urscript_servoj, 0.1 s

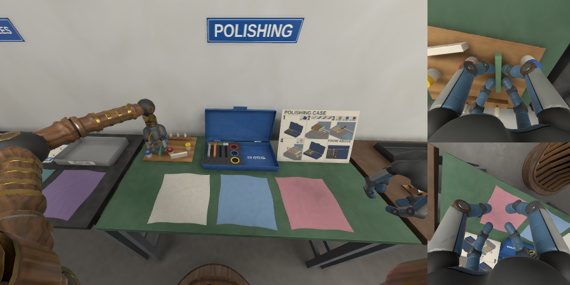R joints 107 90 -69 133 105 -105 -42, 359 -529 1079, 0 0 -100, 34 94 0, 50, tips 0 -35 179, 34 0 179, 0 34 179, -34 0 179. L joints 52 89 -96 88 89 -84 1, 747 361 887, 0 0 -100, -82 57 0, 27, tips 0 23 179, 24 0 179, 0 -24 179, -24 0 179. Torso joints 251. Base. Camera 119 2 1503, 75 3 -66, 4 -100 0
servoj([1.8653, 1.5735, -1.2000, 2.3222, 1.8293, -1.8346, -0.7300]) # right
rq_move(190) # right
set_thumb([0.000, -0.035, 0.179]) # right
set_index([0.034, 0.000, 0.179]) # right
set_middle([0.000, 0.034, 0.179]) # right
set_ring([-0.034, 0.000, 0.179]) # right
servoj([0.9124, 1.5536, -1.6778, 1.5402, 1.5530, -1.4589, 0.0202]) # left
rq_move(219) # left
set_thumb([0.000, 0.023, 0.179]) # left
set_index([0.024, 0.000, 0.179]) # left
set_middle([0.000, -0.024, 0.179]) # left
set_ring([-0.024, 0.000, 0.179]) # left
set_torso([0.251])
set_base([0.000, 0.000, 0.0000])

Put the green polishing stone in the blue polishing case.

rq_move(232) # left
set_thumb([0.000, 0.017, 0.179]) # left
set_index([0.019, 0.000, 0.179]) # left
set_middle([0.000, -0.019, 0.179]) # left
set_ring([-0.019, 0.000, 0.179]) # left
set_base([0.000, 0.000, 0.0002])
